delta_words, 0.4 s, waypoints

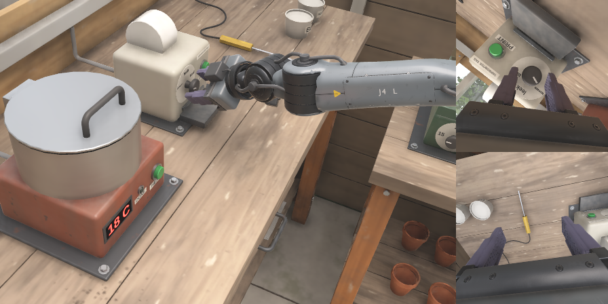R 168 395 1106, 0 100 0, -42 0 -91, 94. L -11 590 868, -59 54 60, -37 49 -79, 46. Camera 1584, 5 66 75, 100 -8 0

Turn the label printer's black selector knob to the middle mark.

R right 0 L left 6 down 6 away 7 tipaway 0
